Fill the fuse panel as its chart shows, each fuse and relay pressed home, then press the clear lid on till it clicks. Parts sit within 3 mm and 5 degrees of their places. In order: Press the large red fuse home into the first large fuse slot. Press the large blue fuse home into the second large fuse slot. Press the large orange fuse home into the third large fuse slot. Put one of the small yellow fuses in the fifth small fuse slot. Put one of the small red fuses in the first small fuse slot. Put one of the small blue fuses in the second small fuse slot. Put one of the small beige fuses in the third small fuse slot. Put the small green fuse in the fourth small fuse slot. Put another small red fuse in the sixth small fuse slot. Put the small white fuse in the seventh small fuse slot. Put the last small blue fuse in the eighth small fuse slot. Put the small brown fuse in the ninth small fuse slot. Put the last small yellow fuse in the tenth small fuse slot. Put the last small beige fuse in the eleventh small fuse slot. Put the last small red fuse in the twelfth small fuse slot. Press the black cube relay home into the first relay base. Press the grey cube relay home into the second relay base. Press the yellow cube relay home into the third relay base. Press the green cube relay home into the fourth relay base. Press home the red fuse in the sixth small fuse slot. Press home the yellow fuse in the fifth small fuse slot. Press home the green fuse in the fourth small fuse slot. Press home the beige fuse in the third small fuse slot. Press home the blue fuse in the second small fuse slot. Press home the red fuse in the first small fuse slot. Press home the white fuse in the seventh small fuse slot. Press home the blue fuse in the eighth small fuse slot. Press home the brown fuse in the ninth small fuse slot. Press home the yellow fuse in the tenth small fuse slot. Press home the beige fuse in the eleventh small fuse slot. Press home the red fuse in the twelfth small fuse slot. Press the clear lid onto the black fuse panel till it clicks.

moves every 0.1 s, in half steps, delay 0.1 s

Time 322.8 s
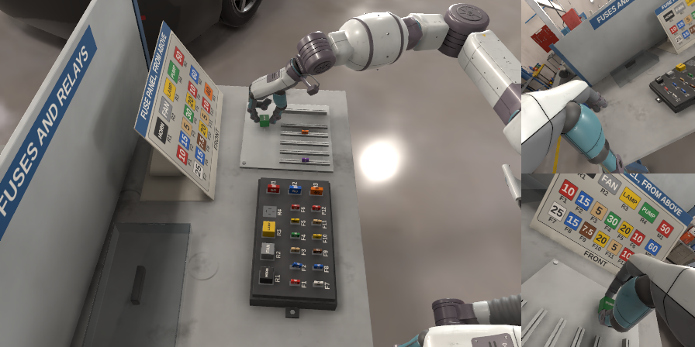C552 R502719477496600501401496510013t522534654i523581655m509554593e639670514 L556658286500600500600500496119t522514652i530370654m506370654e609651183

Rt501514496i502484495
R500490500m500500496
R500474500t501515496i503484495m500500496
R500454500i502485496m500500496
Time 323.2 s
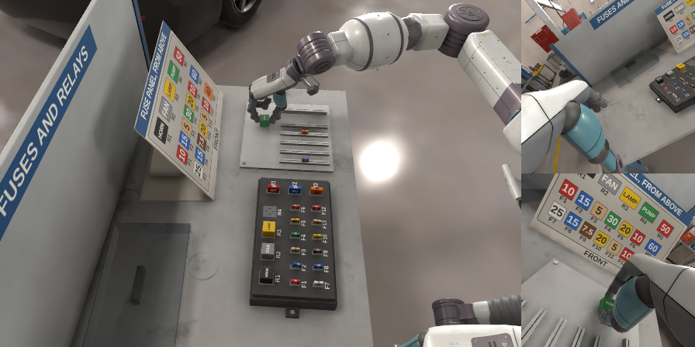C552 R502718477496600501401496510011t522536653i523579655m509554589e639670514 L556658286500600500600500496119t522514652i530370654m506370654e609651183

R500436500m500500496
R500424488500502500500
R502424467m500500496e482476493
R502444438500502500500e476476493
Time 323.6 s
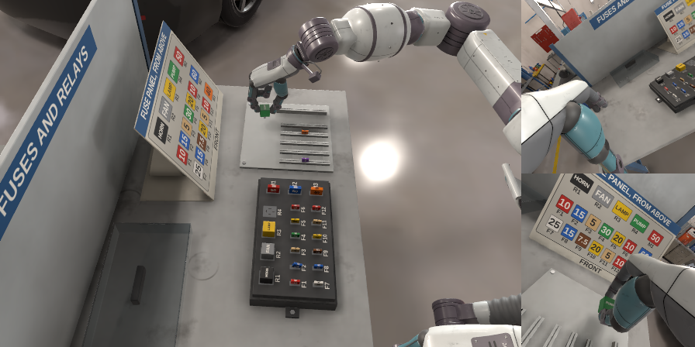C552 R503707477495600500401495510011t522536653i523579655m509554584e638668514 L556658286500600500600500496119t522514652i530370654m506370654e609651183

R502468410500504500500m500500496e465480491
R505490391e452482485
R505496383500504498500m500501498e448482484
R505498383e445480482
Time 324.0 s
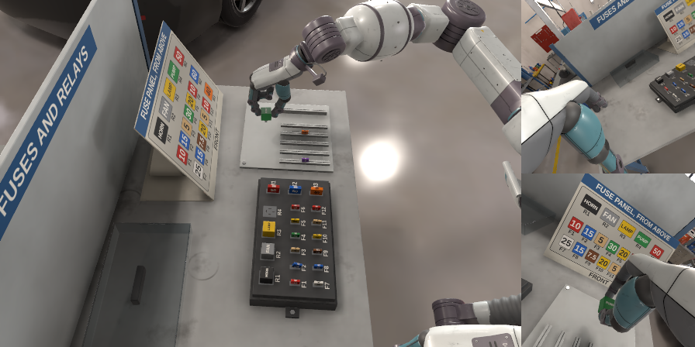C552 R503699458496600501401495512011t522536653i523579655m509554580e629663511 L556658286500600500600500496119t522514652i530370654m506370654e609651183

R505502383500504500500e440476477
R505500383
R507500382500504500500
R505498383
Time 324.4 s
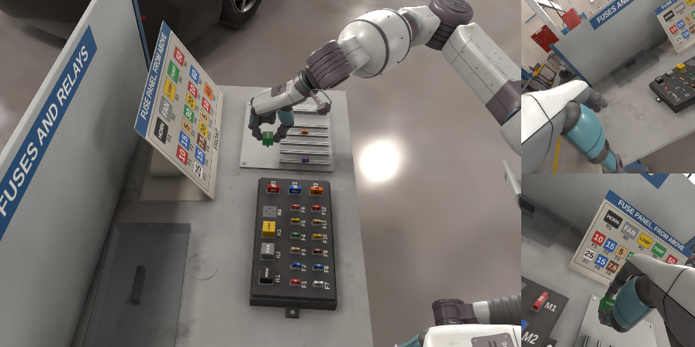C552 R504699437496600501401495515011t522536653i523579655m509555579e620660508 L556658286500600500600500496119t522514652i530370654m506370654e609651183

R505500383500504498500e423474460
R506502387500504498500e421468452
R505498393500504500500e427468453
R504502409e436480456
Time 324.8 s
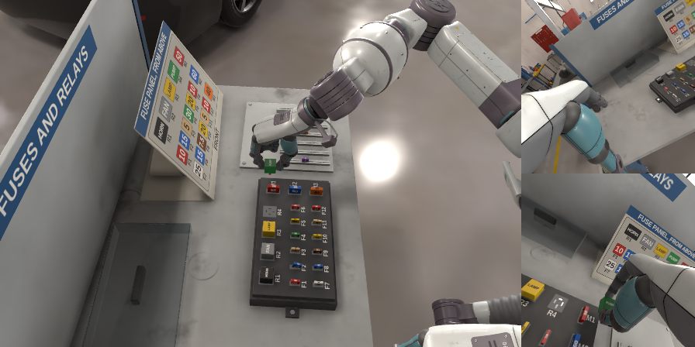C552 R505699414496600501402496518011t522536653i523579655m509555579e604655500 L556658286500600500600500496119t522514652i530370654m506370654e609651183

R504504426500502500500e447482462
R504518446
R503530463
R502540479
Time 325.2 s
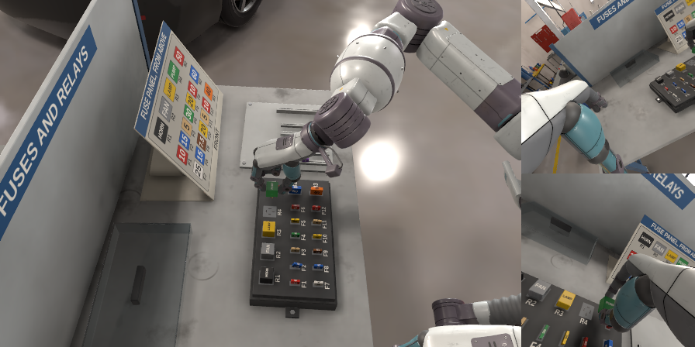C552 R506701397496600501402496519011t522536653i523579655m509555579e592652491 L556658286500600500600500496119t522514652i530370654m506370654e609651183

R500536492
R500524498498500500500
R500510500
hold
